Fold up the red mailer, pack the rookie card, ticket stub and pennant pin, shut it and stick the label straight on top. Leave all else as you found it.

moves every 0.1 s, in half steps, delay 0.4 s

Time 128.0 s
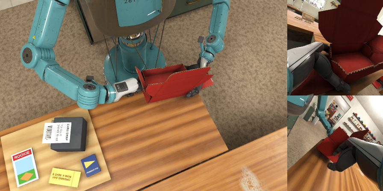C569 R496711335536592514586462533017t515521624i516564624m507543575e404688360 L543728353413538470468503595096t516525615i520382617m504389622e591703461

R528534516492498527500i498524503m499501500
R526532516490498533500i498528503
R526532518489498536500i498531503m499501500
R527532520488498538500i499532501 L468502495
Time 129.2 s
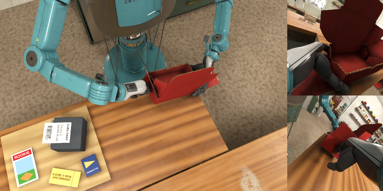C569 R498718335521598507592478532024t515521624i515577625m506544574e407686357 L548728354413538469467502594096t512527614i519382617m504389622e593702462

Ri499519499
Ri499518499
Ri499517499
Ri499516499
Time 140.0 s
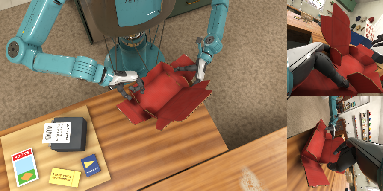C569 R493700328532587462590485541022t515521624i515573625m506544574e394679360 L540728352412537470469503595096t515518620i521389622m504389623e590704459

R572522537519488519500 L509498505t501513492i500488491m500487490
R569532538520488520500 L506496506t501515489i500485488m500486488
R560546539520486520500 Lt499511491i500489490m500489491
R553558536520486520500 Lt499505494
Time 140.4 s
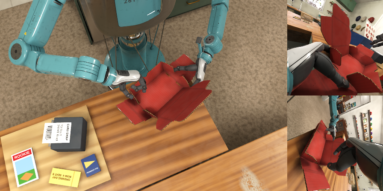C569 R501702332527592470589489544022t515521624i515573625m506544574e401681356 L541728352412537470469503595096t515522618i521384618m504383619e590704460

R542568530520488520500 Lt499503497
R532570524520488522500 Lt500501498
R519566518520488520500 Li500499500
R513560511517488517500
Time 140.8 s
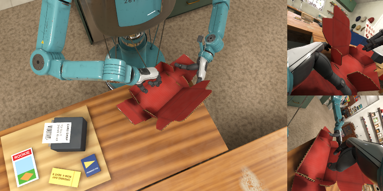C569 R511711340516597484586494551022t515521624i515573625m506544574e419685351 L541728353412537470469503595096t515535608i521372607m504371609e591703461

R507548505509492510500
R502534501
R500520500
R500514500
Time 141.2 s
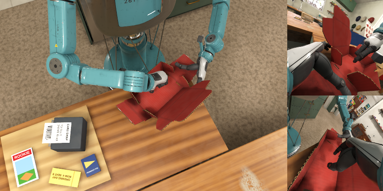C569 R515725344502600499582499558022t515521624i515573625m506544574e430687351 L541728353412537470469503595096t515536606i521370607m504370608e591703461

R498518499
R498520499i500500501
Rt499501501
hold
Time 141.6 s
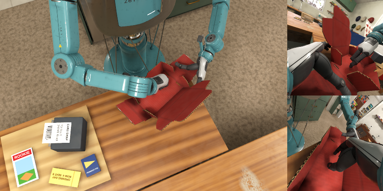C569 R516729345501600500581499559022t516521624i515572625m506544574e432688352 L541727353412537470469503595096t515536606i521370607m504370608e591703461

R496522499
Ri499502500
Rt498502500
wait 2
Ri499502501
hold
Rt498502500 L503500497
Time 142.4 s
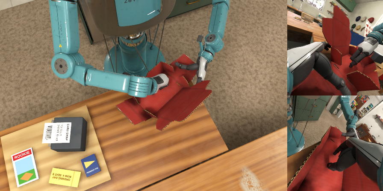C569 R516729345501600499581500559022t516521625i515572625m506544574e432688352 L541727353412537470469503595096t515536606i521370607m504370608e591703461

Ri500503500 L504500495
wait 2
Ri499503501
R498522499502500501500
Rt497502500 Lt504499504i505496498m500504505
hold
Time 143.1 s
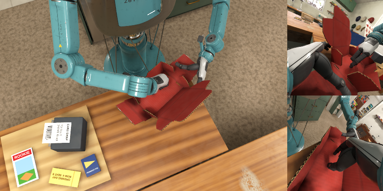C569 R516729345501600499581500559022t516521624i515572625m506544574e432688352 L541727353412537470469503595096t515536606i521370607m504370608e591703460

Lt504499504i504496498m500504505
Lt503498503i501496498m500501503
Lt499497503i500496498
Ri499504500 Lt497497503i500496497m500498501
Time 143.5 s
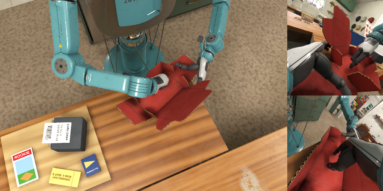C569 R516729345501600500581499559022t515521625i515572626m506544574e432688352 L541727353412537470469503595096t518535609i525367605m504372612e591703460

Li501496496m500497500
Lm500496500
Lm500496500
Ri500504501 Lm500496499
Lm500496499
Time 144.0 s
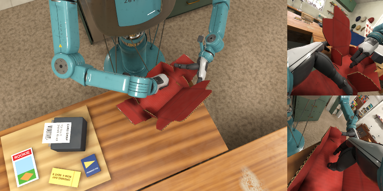C569 R516729345500600500581500559022t515521624i515572625m506544574e432688352 L541727353412537470469503595096t518530615i526361601m504372615e591703460

Lm500495498
hold
L498504499500498500500m500496498
L487506508502488501500m501496499
L471508515504480501500m501496499
L462506518504474501500m500497499
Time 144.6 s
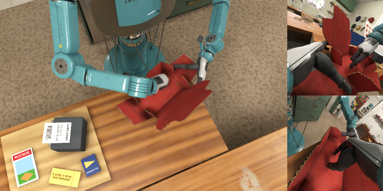C569 R516729345501600500581500559022t515521625i515572625m506544574e432688352 L541727353412537470469503595096t517528616i527359599m504364613e591703460

L467508516504472501500m500496497
L478508513502478501500m500495497
Rt496502499i499504500 L483506511
L484504509499496497500i499500501m500497498
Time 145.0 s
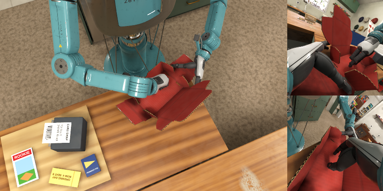C569 R516729345501600500581500558022t516521625i515572625m506544574e432688352 L537728355415537462460502592096t517528616i527359599m505359611e582708467

L482504508499496497500i499502503m500496497
L481504510498496499500m500496497
L480506508498496499500i499505505
L480504501498492499500i500503503m500499499
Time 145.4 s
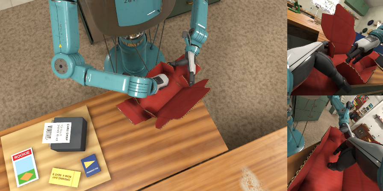C569 R516729345501600500581500559022t515521624i515572625m506544574e432688352 L532729357420537452449501586096t517529616i527358598m504353608e567713473

Rt496502500 L481504493500488500500i500502501
Ri500505501 L481504489500484500500i501502501
L483504488502484501500i501503503
L488504491503490499500i502503504
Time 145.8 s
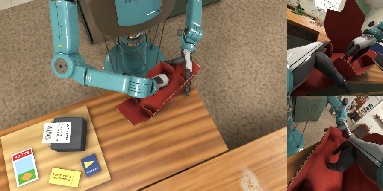C569 R516729345501600500581500559022t515521624i515572625m506544574e432688352 L529729359423537448445503584096t517529616i526358599m504349605e559714477

Lt500504498i502504505
Lt501504497i502504505
Lt502505497
Rt496503500 Lt501506496i500504505
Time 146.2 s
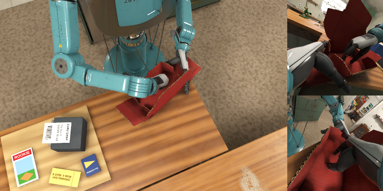C569 R516729345501600500581500558022t515521624i515572625m506544574e432688352 L527730358430537439435503576096t516529615i527358598m504349605e545715477

Rt496503501 Lt499502498
L494502494t499500499i500502502
Ri499505501 L496500492502502501500t500499501i500501500
L497500490t501500501i501499498m500499499
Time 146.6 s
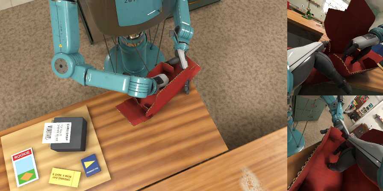C569 R516729345500600500581500558022t515521624i515572625m506544574e432688352 L527730357430538439435504576096t518531614i527357598m504349605e544714478

Ri499504501 L500500489502502501500t499497501i496524519m500534519
Rt496502499 L500500489t499498498i495532523m500547521
L496500488502502501500i496529520
Rt496502499 L488504491t500496501i498522512
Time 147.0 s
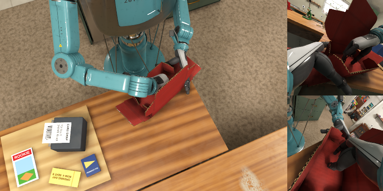C569 R516729345500600499581500558022t515522625i515573625m506544574e432688352 L527729357431537438434504575096t517531614i526358598m504349605e543714477

L483506494i499517508
L484506492i500514506
Rt498504499 L484506492503504499500i500511504
Ri499507501 L486506493i500509503
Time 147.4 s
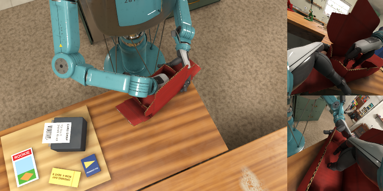C569 R516729345500600500581500559022t515520625i515571626m506544574e432688352 L530728356432537436433504574096t515533610i522375615m504389624e543715476

L486506491i500508503
Rt499505499i499508500 L487504489504504501500i501508503
L487504489
Ri498510501 L489504490
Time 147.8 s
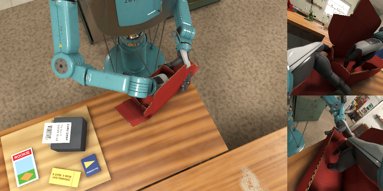C569 R516729345500600500581500559023t514519625i515571626m506544574e432688352 L530727355433537436432505573096t515530612i521382619m504394625e542715476

Rt500504500
Rt501504500
Ri499510501
Rt502504500
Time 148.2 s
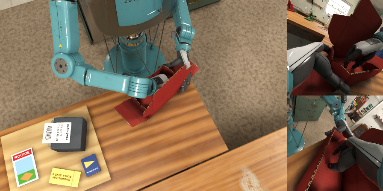C569 R516729344501600500581500559021t513521624i515571625m506544574e432688352 L530727355433537436432504573096t515529613i521382619m504394625e542715475

hold
Rt503504500i499511501
hold
Rt503503500i498511501 Li500507503m500503501
L488504493t501500500
Ri498511501 L487504495502502501500
Rt504503500i498511501 L484504498502500501500i500507502
Ri498511501 L482504502502498501500i500507502
L482504504i500507502
hold
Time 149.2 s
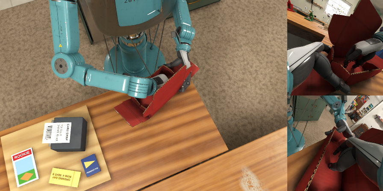C569 R516729344501600500581500559021t514521624i515572625m506544574e432688352 L530727355433537436432504573096t515529613i521382619m504394626e541715475

Rt502503500
hold
Rt501503500
Ri498508500
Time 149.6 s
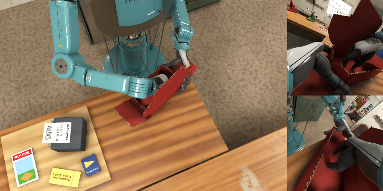C569 R516729344501600500581499559022t516521624i515574626m506544574e432688352 L529727355434537435431504572096t514529613i521382619m504394626e539714476

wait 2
Rt500503500i499506501
Ri499505501
hold
Rt499503500i499504501 Lt497500500i500507502m499504500
Ri500504501 Lt492496503i500505502
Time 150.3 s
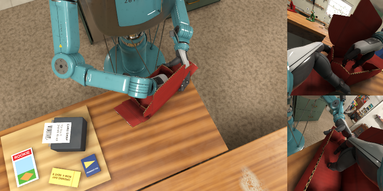C569 R516729344501600500581499559023t516521625i514575626m506544574e432688352 L529727355434537435431504572096t514529613i521382619m504394626e539714476

hold
Ri500503500 Lt495496503
Rt498504500 Lt498497501i501506503
L488506498t499499500
Rt498504499i500502500 Li500505502
hold
Ri500501500
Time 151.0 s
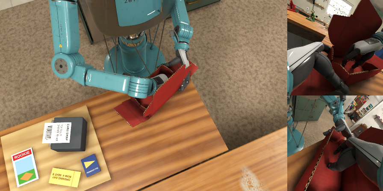C569 R516729344501600500581499559023t516520625i515575626m506544574e432688352 L529727356434537435431503572096t510527615i520382618m504393625e539714476

Rt497505499
Ri501500500
hold
Ri501499501
hold
Rt496506500 Lt504491503i501517507m501503500
Ri500499501 L491506497t504482507i501524509m501507501
Ri500499500 L493506495t503473508i500530510m500512501
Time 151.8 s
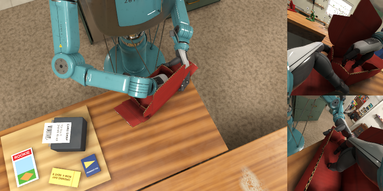C569 R516729344501600500581500558024t516520624i515575625m506544574e432688352 L529727356434537435431503572096t511527615i520381618m504393625e538714476

Rt498503500 L494504494t501474508i499531510m500513502
L495504492m499513501
Lt500474507
Ri501498500 L494504494
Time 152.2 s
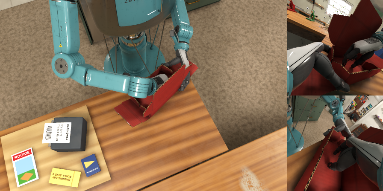C569 R516729345501600500581499558021t514522625i515573626m506544574e432688352 L529727356434537435431503572096t514524617i521383619m505393625e539714477

Rt499502500
hold
Rt499502499 Lt499476507i499527509m500511501
Rt499501499 Lt499478507i499526509m500510501
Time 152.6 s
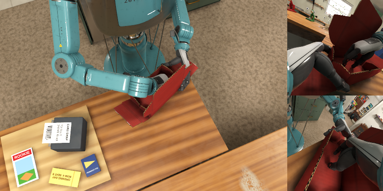C569 R516729345501600500581500558021t514522625i515573626m506544574e432688352 L530727356434537435431503572096t514525617i521384619m504394626e540714476

Ri501497499 Lt499479506i500524508
Lt499480506i500522508m500509501
hold
Ri501497500 Lt498481506
Rt500501500 Li499521507
Rt500501501
L501502498500500500500
hold
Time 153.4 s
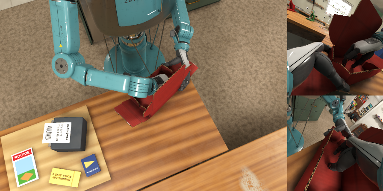C569 R516729345501600500581499558022t515521624i515573625m506544574e432688352 L529727356434537435431503572096t513525617i522385620m505394626e539714476

hold
Ri501496500
L501502498500500500500
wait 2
Rt500500501
Li499519507m500511501
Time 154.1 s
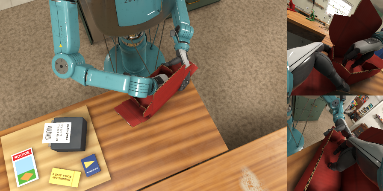C569 R516729344501600500581500558021t515522624i515573625m506544574e432688352 L529727356433537435431503572096t513524617i522386621m505394626e540714477

R494520500t500499500 Lt498485505i499516506m500508501
R496516501i500497500 Lt498488504i499515506m500507501
R496512501 L499502497t497490503i499515506m499506501
R496508501t501498500 L498502495501500498500t497492502i499514506
R494504500 L496502494t497494502i499513506m500505501
R496500501i500499500 L498502495t497495501m500506500
R496492499 Lm500506501
R497480497 Li500513505m500507501
